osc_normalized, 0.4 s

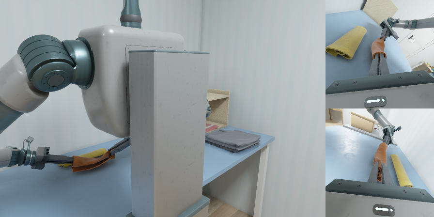R 485 -182 67, 10 95 -31, 98 -4 19, 13. L 511 21 72, -21 -93 -30, -69 -7 72, 5. Base. Camera -522 438 563, 69 -69 -22, -71 -71 1

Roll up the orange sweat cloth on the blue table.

[-0.012, 0.016, 0.139, 0.012, 0.010, -0.016, 0.86, -0.018, 0.013, 0.137, -0.032, 0.140, 0.022, 0.93, 0.000, 0.000, 0.000]
